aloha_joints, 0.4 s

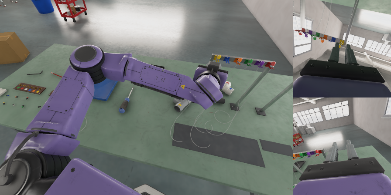R joints 77 77 110 104 -150 -20 -112, 676 -365 355, 98 18 0, 18 -98 0, 30. L joints 103 20 82 106 -130 -93 127, 611 -26 302, 97 -9 -21, 7 99 -8, 22. Torso joints 754. Base. Head 25 50. Camera 121 33 615, 58 27 -77, 42 -91 0
[1.803, 0.357, 1.430, 1.852, -2.268, -1.626, 2.208, 0.23, 1.349, 1.350, 1.919, 1.817, -2.622, -0.356, -1.950, 0.31, 0.754, 0.000, 0.000, 0.000, 0.436, 0.872]

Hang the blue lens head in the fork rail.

[1.794, 0.619, 1.486, 2.060, -1.929, -1.785, 2.312, 0.23, 1.347, 1.350, 1.920, 1.818, -2.625, -0.358, -1.946, 0.31, 0.754, 0.000, 0.000, 0.000, 0.436, 0.871]
